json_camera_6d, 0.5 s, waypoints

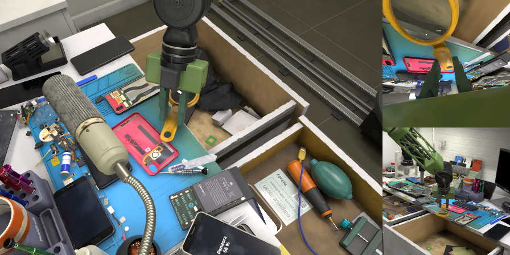R -42 -12 601, -12 85 51, 95 25 -20, 28. Camera 610, -5 -56 -83
{"arm": {"position": [-0.042, -0.012, 0.601], "rotation": [0.300, -0.458, 0.837, 0.946, 0.255, -0.200], "gripper": 0.028}}

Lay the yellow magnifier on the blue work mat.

{"arm": {"position": [-0.033, 0.003, 0.598], "rotation": [-0.289, -0.381, 0.878, 0.931, -0.327, 0.165], "gripper": 0.018}}
